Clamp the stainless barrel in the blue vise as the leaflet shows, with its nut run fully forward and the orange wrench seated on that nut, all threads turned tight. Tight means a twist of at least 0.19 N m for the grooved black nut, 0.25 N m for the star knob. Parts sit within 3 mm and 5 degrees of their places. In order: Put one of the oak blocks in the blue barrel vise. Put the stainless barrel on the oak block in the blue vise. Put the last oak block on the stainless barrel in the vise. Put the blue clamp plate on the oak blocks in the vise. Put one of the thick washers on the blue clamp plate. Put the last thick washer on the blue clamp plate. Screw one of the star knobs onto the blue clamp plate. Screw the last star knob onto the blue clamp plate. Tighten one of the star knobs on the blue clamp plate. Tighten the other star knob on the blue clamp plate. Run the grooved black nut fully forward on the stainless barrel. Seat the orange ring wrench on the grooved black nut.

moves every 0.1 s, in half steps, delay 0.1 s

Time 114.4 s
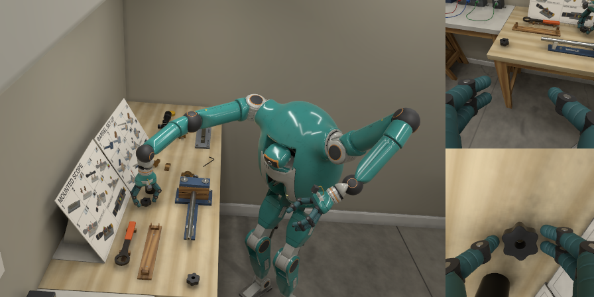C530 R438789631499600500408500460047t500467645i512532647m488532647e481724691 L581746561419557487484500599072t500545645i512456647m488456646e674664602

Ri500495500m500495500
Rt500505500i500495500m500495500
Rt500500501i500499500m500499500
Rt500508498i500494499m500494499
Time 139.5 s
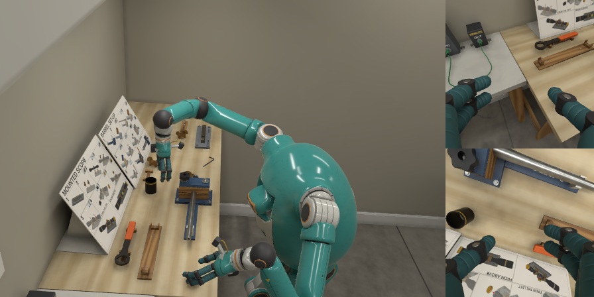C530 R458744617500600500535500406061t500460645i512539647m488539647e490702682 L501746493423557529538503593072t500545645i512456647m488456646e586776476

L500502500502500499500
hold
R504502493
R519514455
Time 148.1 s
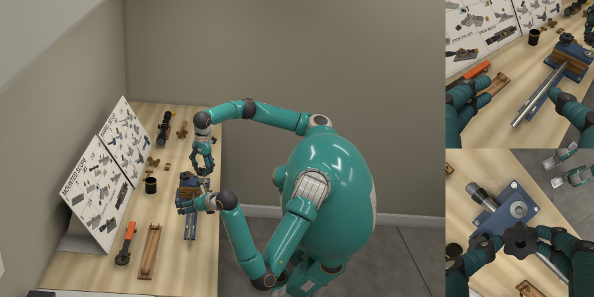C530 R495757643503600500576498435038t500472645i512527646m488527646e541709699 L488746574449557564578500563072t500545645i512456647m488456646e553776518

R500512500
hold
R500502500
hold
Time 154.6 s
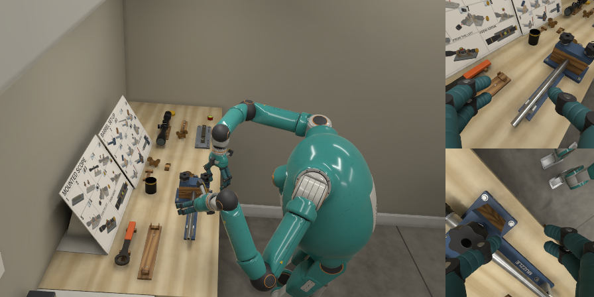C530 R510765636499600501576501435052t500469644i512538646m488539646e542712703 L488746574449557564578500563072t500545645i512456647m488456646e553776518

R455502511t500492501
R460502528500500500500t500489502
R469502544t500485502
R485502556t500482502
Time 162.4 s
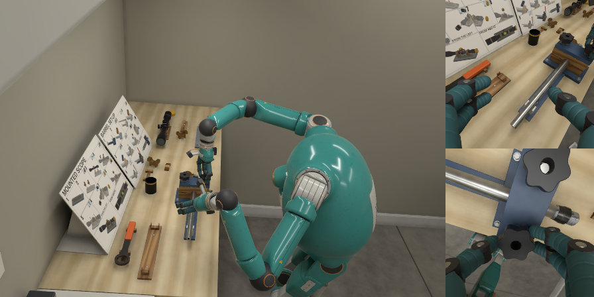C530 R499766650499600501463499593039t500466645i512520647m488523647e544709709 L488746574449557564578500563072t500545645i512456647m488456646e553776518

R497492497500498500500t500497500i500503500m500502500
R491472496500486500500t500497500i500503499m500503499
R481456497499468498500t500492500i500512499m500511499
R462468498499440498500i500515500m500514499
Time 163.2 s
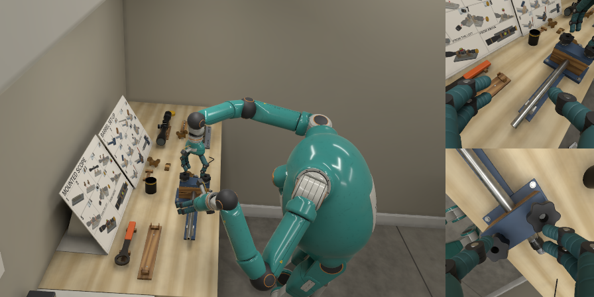C530 R484759649501600501408500540060t500460645i512537647m488537646e541707696 L488746574449557564578500563072t500545645i512456647m488456646e553776518

R452512499499418502500e491510455
R466526499499446502500e494516473
R485540500501476502500e497520488
R496534501500492500500
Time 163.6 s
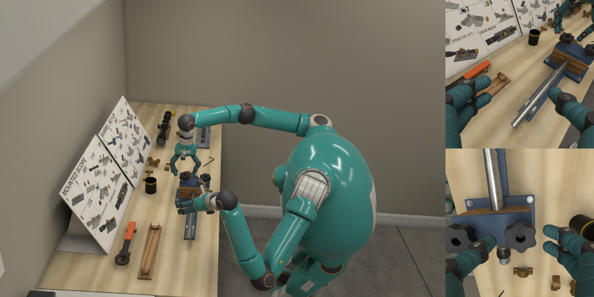C530 R477763649500600501400500501058t500462645i512537647m488537646e540709690 L488746574449557564578500563072t500545645i512456647m488456646e553776518

hold
hold
hold
R501500502501502502500t500504500i500495499m500496500
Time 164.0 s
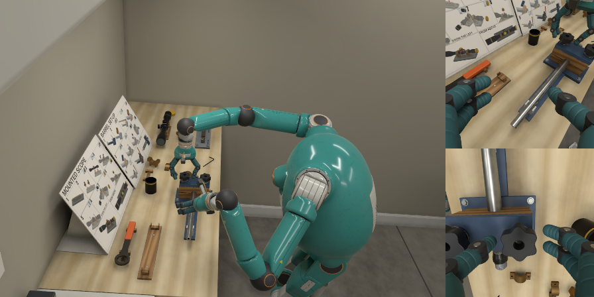C530 R477766649500600501400500499058t500462645i512537647m488537646e540711690 L488746574449557564578500563072t500545645i512456647m488456646e553776518

Rt500505500m500495500
R501500502t500505500i500495499
Rt500505500i500495500m500495500
Rt500505500m500495500
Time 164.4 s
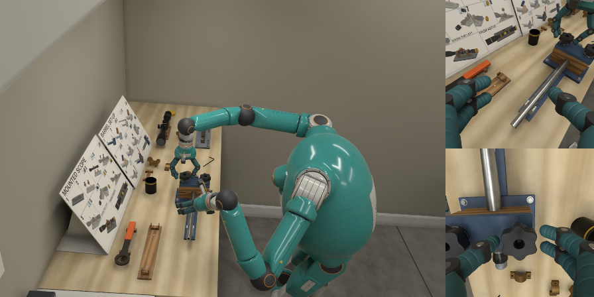C530 R477766649499600501400499500048t500467645i512532646m488533646e540711691 L488746574449557564578500563072t500545645i512456647m488456646e553776518

Rt500505500i500496500
Rt500499500i500496500m500496500
Ri500496500m500496500
Ri500496500m500496500
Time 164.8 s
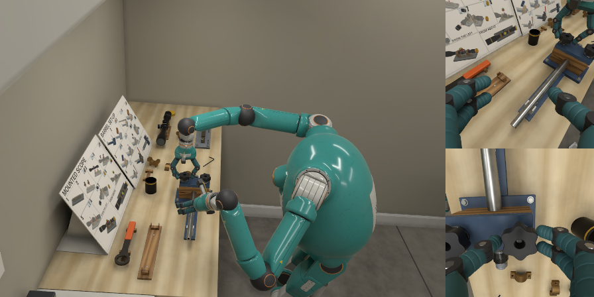C530 R477766649499600501400499500043t500468646i512528646m488529646e540711691 L488746574449557564578500563072t500545645i512456647m488456646e553776518

Ri500499500m500496500
Rm500501500
R502500499502506499500t500510498i500494499m500494499
R502500499500542500500t500519495i500487497m500487497
R500500500500580500500t500525492i500482494m500481494
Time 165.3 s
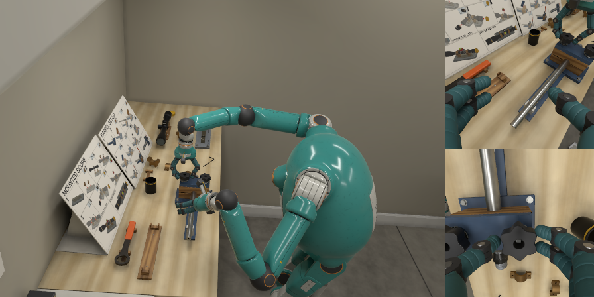C530 R477766649499600502400499505040t500469645i512526646m488527646e540711690 L488746574449557564578500563072t500545645i512456647m488456646e553776518

R499500502500596500500t500522493m500480494
R501500502500594500500t500522492i500482494m500478493
R501500502500562500500
Rt500522493
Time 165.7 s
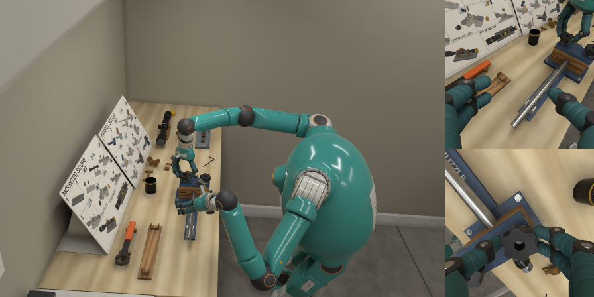C530 R477766649499600501423499564037t500471645i512524646m488527646e539712690 L488746574449557564578500563072t500545645i512456647m488456646e553776518

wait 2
R502498501t500511497i500491498m500489497
Rt500500499i500499500m500499500
R502496501t500499500i500501500m500501500
R502490501501502502500t500498500i500503500m500503500
R503464503498508509500t500497500i500503500m500503500e505472526
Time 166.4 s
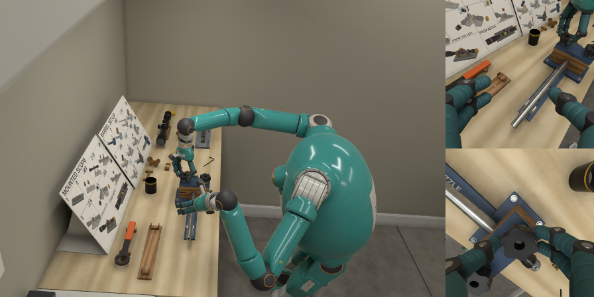C530 R477766649499600501426498568040t500469645i512525646m488528647e540712690 L488746574449557564578500563072t500545645i512456647m488456646e553776518

R505438509499514517500t500492500i500510500m500508500
R512438521498524530500t500484501i500518500m500516500
R517454531496532538500t500477501i500525500m500522500
R523470543494536543500t500475501i500527500m500526500
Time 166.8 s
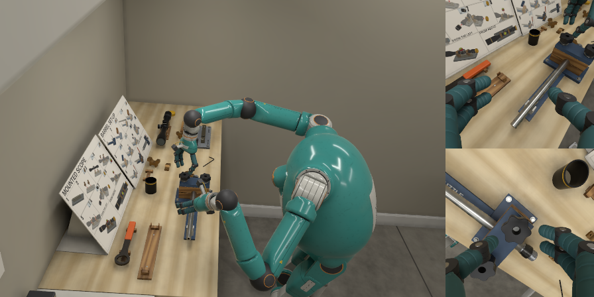C530 R479754652482598502438487577064t500458646i512539647m488539647e544703705 L488746574449557564578500563072t500545645i512456647m488456646e553776518

R528478556493540550500t500473500i500528500m500525500
R534490569494544554500t500482500i500521500m500518500
R539508578495546555500t500487499i500513500m500511500
R539528580493546556500i500506499m500508499
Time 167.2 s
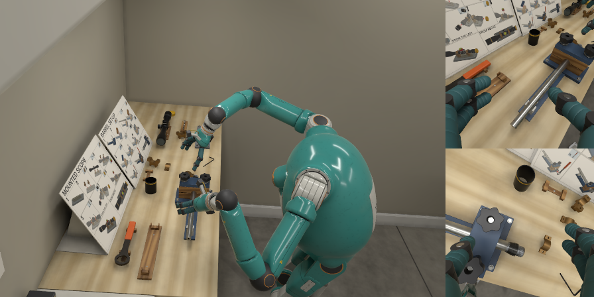C530 R484750666448585509472473592123t500429646i512570647m488568647e555702727 L488746574449557564578500563072t500545645i512456647m488456646e553776518

R535546573494546558500e533558557
R530560562493544556500e519608536
R520566540493538550500e510654514
R511568526495534543500e514678492
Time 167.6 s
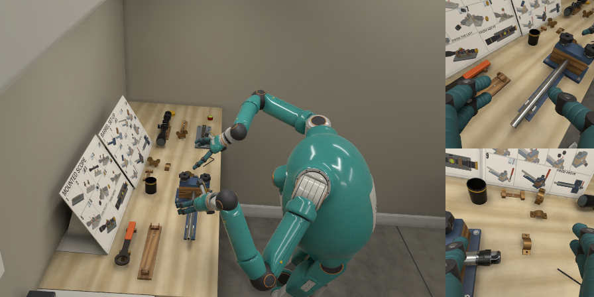C530 R491761681423558526514475596126t500425646i512574646m488573647e560724736 L488746574449557564578500563072t500545645i512456647m488456646e553776518

R507562519497530534500e521662479
R505536511497518519500e517594485
R501510504
hold
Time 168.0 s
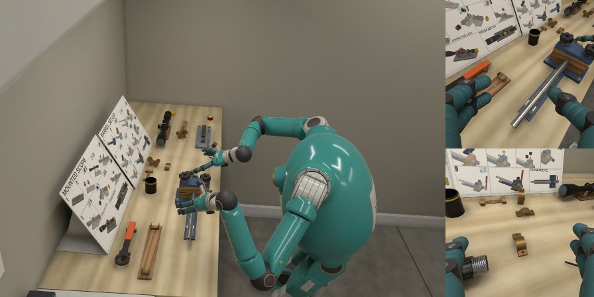C530 R492770684418543538534483593126t500425645i512574646m488574647e563745733 L488746574449557564578500563072t500545645i512456647m488456646e553776518

hold
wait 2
R499500498
hold
hold
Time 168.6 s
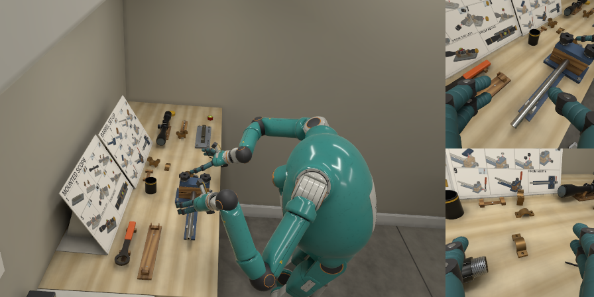C530 R492770684418543538534482592126t500425645i512574646m488574647e563745733 L488746574449557564578500563072t500545645i512456647m488456646e553776518

R512528499e515538496
R518554499e531572491
R496556499500502500500e531576483
R466540499e518558476
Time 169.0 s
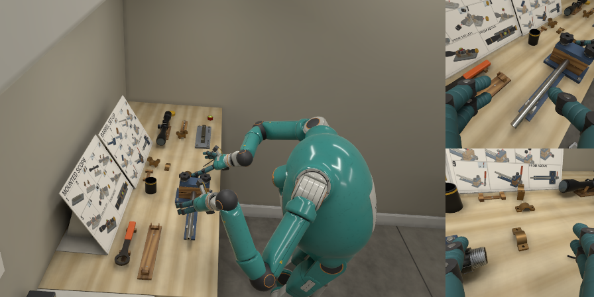C530 R494776684418543538534483593126t500425645i512574646m488574647e567756731 L488746574449557564578500563072t500545645i512456647m488456646e553776518

R463538500e512548476
R471534502e511538480
R488524501e507522490
Rt500501500
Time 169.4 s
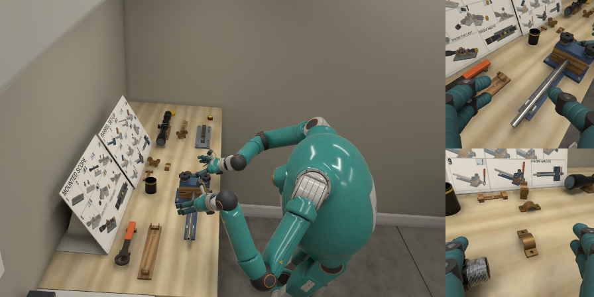C530 R487780684418543538536486592126t500424645i512574646m488574647e569763727 L488747574449557564578500563072t500545645i512456647m488456646e553776518

R504516501
hold
R502516499
R492522500e504514493
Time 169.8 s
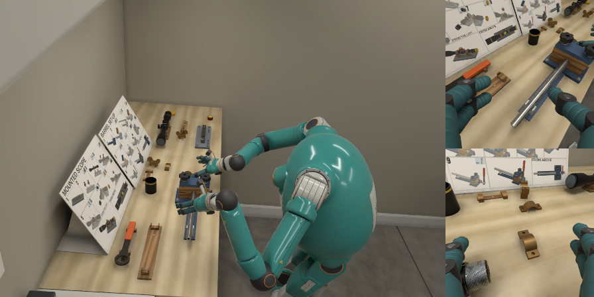C530 R486781684418543538536486592126t500425645i512574646m488574647e569764727 L488746574449557564578500563072t500545645i512456647m488456646e553776518

R480530502e510528483
R465536502e508538471
R456536500e506538463
R461516501e501528466
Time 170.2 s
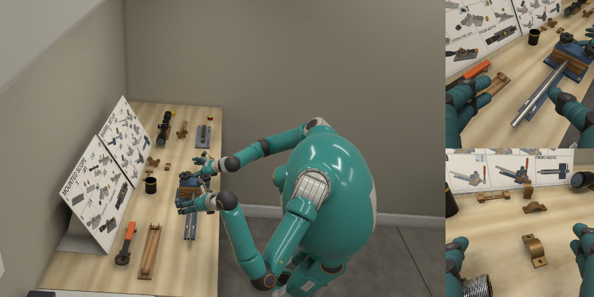C530 R480784684419544538535486592126t500425645i512574646m488574647e570768723 L488746574449557564578500563072t500545645i512456647m488456646e553776518

R480488502
R523464500e510510499
R564448499e529520506
R589456500e537522514
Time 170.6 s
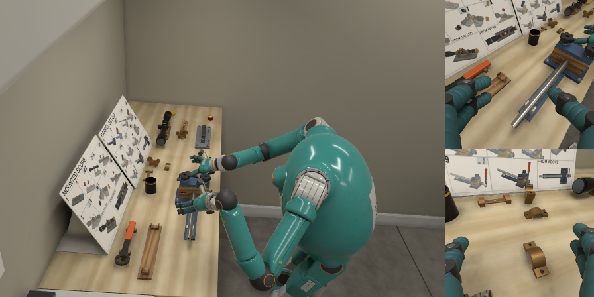C530 R483778683419544538534483592126t500425645i512574646m488574647e573774719 L488746574449557564578500563072t500545645i512456647m488456646e553776518

R590468502e538524510
R559500502e539534497
R521526500e531530491
R481536499e510514491
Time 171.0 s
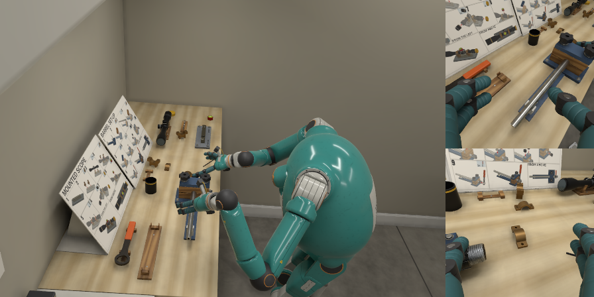C530 R495776684418542538534484592126t500425645i512574646m488574647e580780720 L488746574449557564578500563072t500545645i512456647m488456646e553776518

R458544499e495502489
R446548501t500499500e486498487
R446548501e482496486
R444548501e479494485
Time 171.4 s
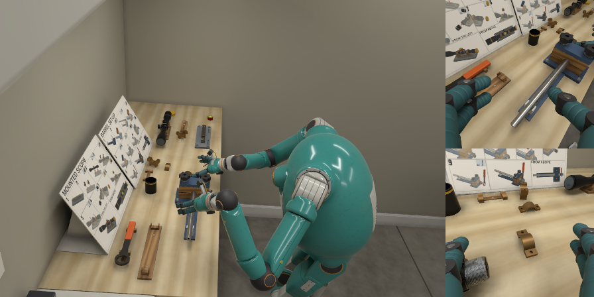C530 R486780684418542538535486592126t500424645i512574646m488574647e579780718 L488746574449557564578500563072t500545645i512456647m488456646e553776518

R448540500e477492486
R459518501t500501501
R477490500
R521464500
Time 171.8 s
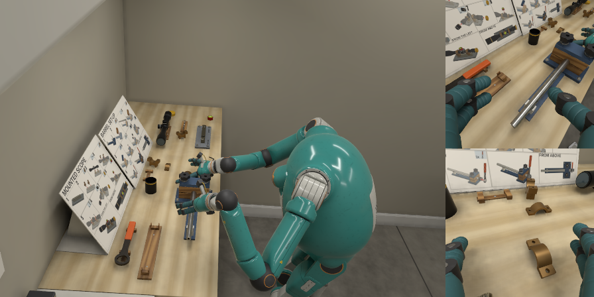C530 R476784684419545538535484592126t500424646i512574646m488574647e573778714 L488746574449557564578500563072t500545645i512456647m488456646e553776518

R564448499e515498523
R589456500e527504528
R589470500e529508523
R558500500
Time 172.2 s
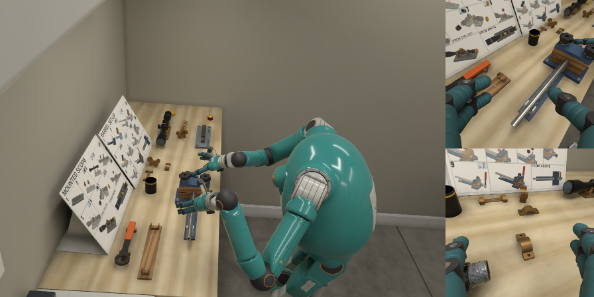C530 R493774683418543538534483592126t500425646i512574646m488574647e578778719 L488746574449557564578500563072t500545645i512456647m488456646e553776518

R519528501
R481538499
R458546499t500500499
R448548500e484496488
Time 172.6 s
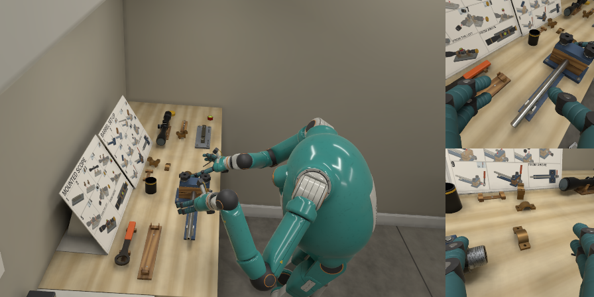C530 R491778683417542538535485592126t500425646i512574646m488574647e580780718 L488746574449557564578500563072t500545645i512456647m488456646e553776518

R446548501e480492489
R446548499e477492486
R448540498
R458518499
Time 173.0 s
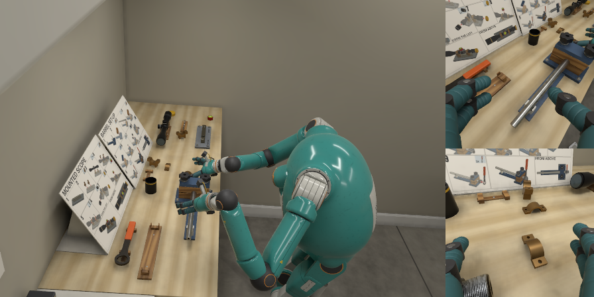C530 R480783684418544538536486592126t500425645i512574646m488574647e576779716 L488746574449557564578500563072t500545645i512456647m488456646e553776518

R479490498
R522464498
R564448499e515496523
R589456500e525502528
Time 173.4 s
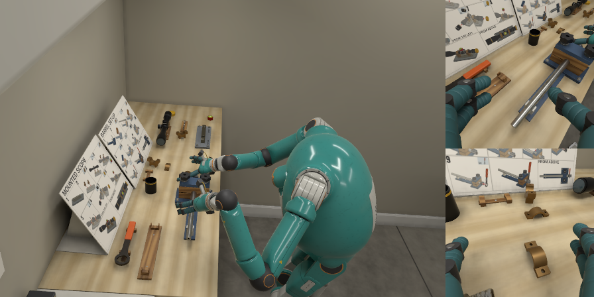C530 R483778683419544538534483592126t500425645i512574646m488574647e574777716 L488746574449557564578500563072t500545645i512456647m488456646e553776518

R587470500e529508523
R558500500
R519526501
R483538499
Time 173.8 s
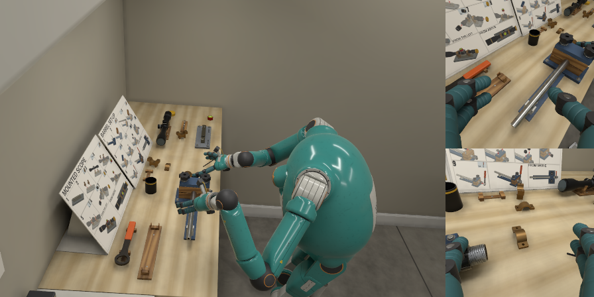C530 R495776683418542538534483592126t500425645i512574646m488574647e580779719 L488746574449557564578500563072t500545645i512456647m488456646e553776518

R458546499
R446548501t500500501e485496490
R446548501e478492490
R446548501e478494488
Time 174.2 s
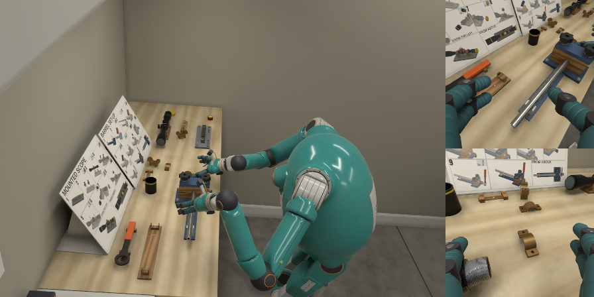C530 R484781683418543538535486592126t500423645i512574646m488574647e577779717 L488746574449557564578500563072t500545645i512456647m488456646e553776518

R446542501t500502501e479494485
R459518503
R480490502
R521464502t500502500
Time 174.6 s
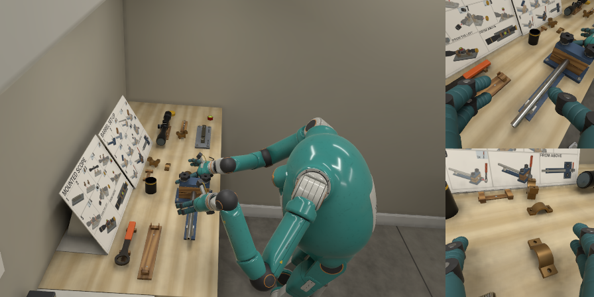C530 R476784683419545538535484592126t500425646i512574646m488574647e573777714 L488746574449557564578500563072t500545645i512456647m488456646e553776518

R564450499t500501500e515498523
R589456500e527504528
R589468500t500499499e529508523
R558500500
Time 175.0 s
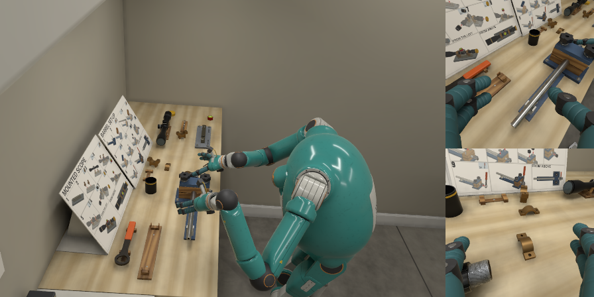C530 R493774683418543538534483592126t500426646i512574646m488574647e577778719 L488746574449557564578500563072t500545645i512456647m488456646e553776518

R519528501t500499500
R481538499
R458546499
R446548501e484496488
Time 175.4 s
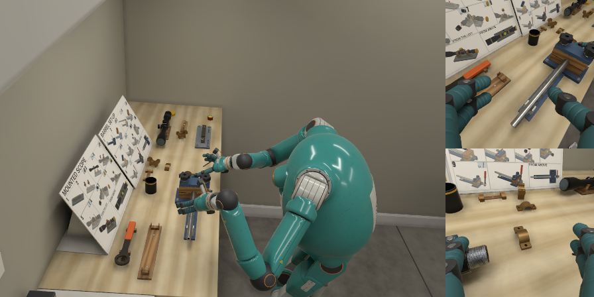C530 R491778683417542538535485592126t500425646i512574646m488574647e579780718 L488746574449557564578500563072t500545645i512456647m488456646e553776518

R444548501e480492489
R446548499e480494487
R448540500e479494485
R459518501e478490490
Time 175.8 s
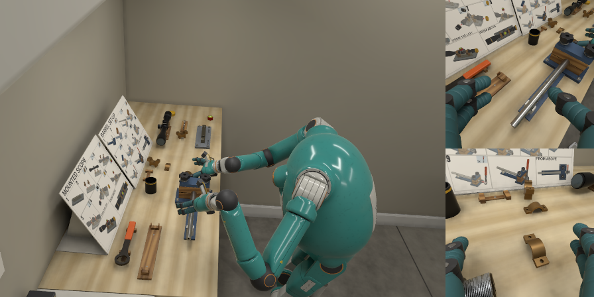C530 R478784683419544538535486592126t500425646i512574646m488574647e574778715 L488746574449557564578500563072t500545645i512456647m488456646e553776518

R479490500e482486497
R521464500e499492511
R564450499e517500522
R589458500e528508525
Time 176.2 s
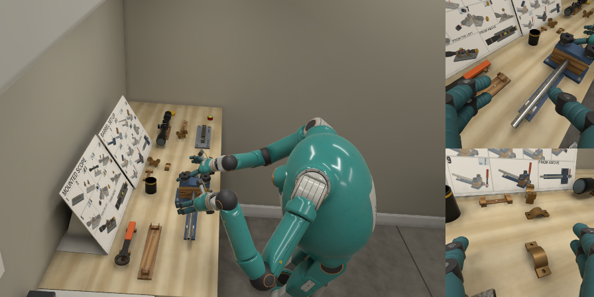C530 R483778683419544538534483592126t500425646i512574646m488574647e574777716 L488746574449557564578500563072t500545645i512456647m488456646e553776518

R587468500e529510521
R558500500
R519526501
R482538501
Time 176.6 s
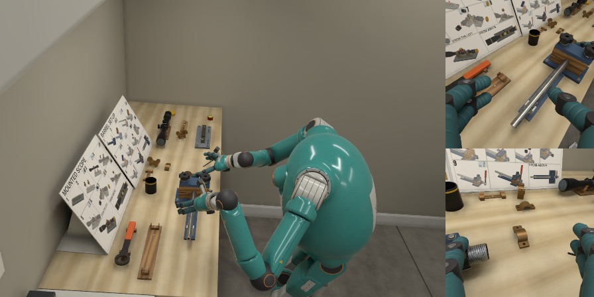C530 R495776683418542538534483592126t500425646i512574646m488574647e579779719 L488746574449557564578500563072t500545645i512456647m488456646e553776518

R461544501
R456544500e487498491
R461542501e486494494
R457544502e485494492
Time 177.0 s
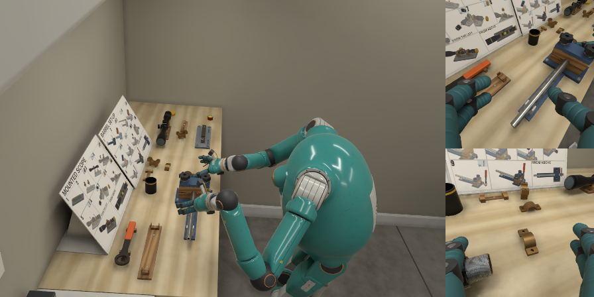C530 R486780682418542537535486593126t500424645i512574646m488574647e577779717 L488746574449557564578500563072t500545645i512456647m488456646e553776518

R457544502t500501500
R471536502
hold
Rt500501500
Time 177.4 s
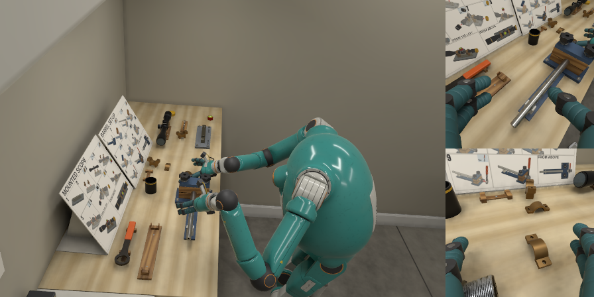C530 R480783682418544537535487593126t500425645i512574646m488574647e575778716 L488746574449557564578500563072t500545645i512456647m488456646e553776518

hold
R499522502
R488526503
R478526502
R473510501t500501501
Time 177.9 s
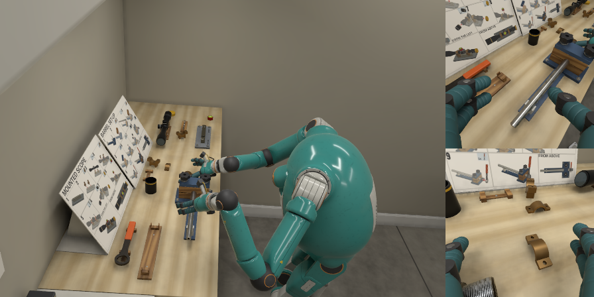C530 R479784683419545537534486593126t500425645i512574646m488574647e574778715 L489746574449557564578500563072t500545645i512456647m488456646e553776518

R482488501
R519464503e497490511
R565450500e515496525
R589458500t500499500e528506525
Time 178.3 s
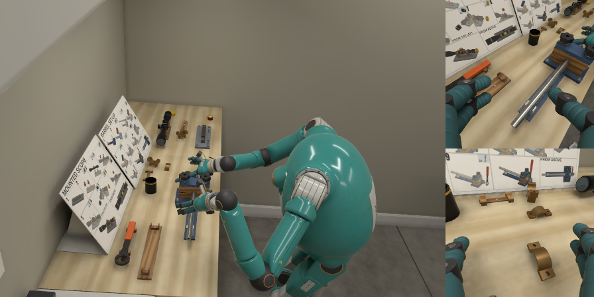C530 R478781683419544538534483592126t500426646i512574646m488574647e572777715 L488746574449557564578500563072t500545645i512456647m488456646e553776518

R589468500e529510521
R558500500
R518528499
R481538499
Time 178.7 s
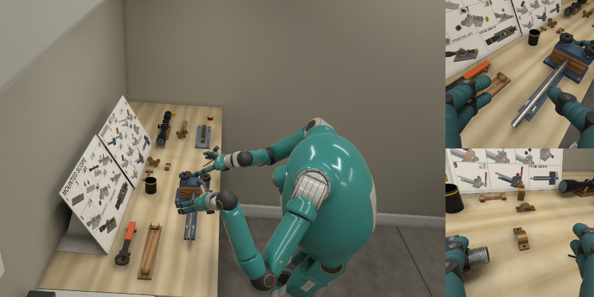C530 R495775683418543538534483592126t500425646i512574646m488574647e578778720 L488746574449557564578500563072t500545645i512456647m488456646e553776518

R461544501
R455546502e489498491
R459544501e486494494
R457544502
